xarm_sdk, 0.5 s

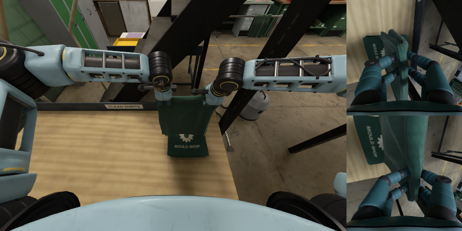R 482 -157 424, 38 0 -93, 93 0 38, 3, tips 18 7 127, 19 26 130, -19 25 130, -19 7 126. L 499 37 430, 38 0 -93, 93 0 38, 4, tips 19 8 129, 19 -12 128, -19 -10 128, -19 9 129. Base. Head 0 54. Camera 128 -1 821, 58 0 -81, 0 -100 0
right.set_servo_cartesian([482.4, -156.9, 424.0, 157.7, 0.1, 90.0])
right.set_gripper_position(21)
right.move_thumb(17.7, 7.1, 126.7)
right.move_index(18.6, 26.0, 129.7)
right.move_middle(-18.6, 24.9, 129.5)
right.move_ring(-18.6, 6.7, 126.2)
left.set_servo_cartesian([498.7, 36.7, 429.9, 157.9, 0.1, 90.2])
left.set_gripper_position(29)
left.move_thumb(18.9, 8.2, 128.6)
left.move_index(18.6, -11.8, 128.5)
left.move_middle(-18.6, -9.6, 128.3)
left.move_ring(-18.6, 9.3, 128.8)
base.move(0.0, 0.0, 0.0)
head.move(0.0, 54.4)

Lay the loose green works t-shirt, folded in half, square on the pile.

right.set_servo_cartesian([517.3, -161.5, 422.4, 154.9, 0.1, 90.1])
right.set_gripper_position(0)
right.move_thumb(19.0, 24.2, 113.9)
right.move_index(18.6, -9.0, 113.4)
right.move_middle(-18.6, -8.8, 113.3)
right.move_ring(-18.6, 32.4, 103.6)
left.set_servo_cartesian([532.4, 32.6, 429.6, 155.1, 0.0, 90.3])
left.set_gripper_position(0)
left.move_thumb(18.6, -12.0, 117.0)
left.move_index(18.6, 19.1, 109.2)
left.move_middle(-18.6, 20.2, 108.3)
left.move_ring(-18.6, -22.2, 107.2)
base.move(0.0, 0.1, 0.0)
head.move(-0.1, 54.3)
